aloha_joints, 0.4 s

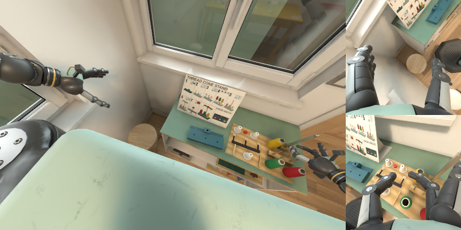R joints -36 53 32 93 -43 15 131, 469 -532 240, 77 36 -53, 41 -91 -3, 25, tips 0 -25 145, 23 103 129, 0 18 146, -23 103 129. L joints 84 126 -75 138 -53 22 138, 353 421 464, 56 -36 -75, -80 -49 -36, 126, tips 0 76 145, 23 -74 147, 0 -74 147, -23 -74 147. Torso joints 847. Base. Camera 115 21 838, 48 16 -86, 32 -95 0
[1.472, 2.203, -1.307, 2.401, -0.928, 0.378, 2.402, 1.00, 0.000, 0.076, 0.145, 0.023, -0.074, 0.147, 0.000, -0.074, 0.147, -0.023, -0.074, 0.147, -0.632, 0.925, 0.565, 1.626, -0.759, 0.264, 2.288, 0.20, 0.000, -0.025, 0.145, 0.023, 0.103, 0.129, 0.000, 0.018, 0.146, -0.023, 0.103, 0.129, 0.847, 0.000, 0.000, 0.000]

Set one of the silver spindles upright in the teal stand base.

[1.472, 2.202, -1.307, 2.401, -0.928, 0.378, 2.402, 1.00, 0.000, 0.076, 0.145, 0.023, -0.074, 0.147, 0.000, -0.074, 0.147, -0.023, -0.074, 0.147, -0.615, 0.902, 0.529, 1.528, -0.684, 0.152, 2.323, 0.16, 0.000, -0.020, 0.144, 0.023, 0.102, 0.129, 0.000, 0.018, 0.146, -0.023, 0.102, 0.129, 0.847, 0.000, 0.000, 0.000]
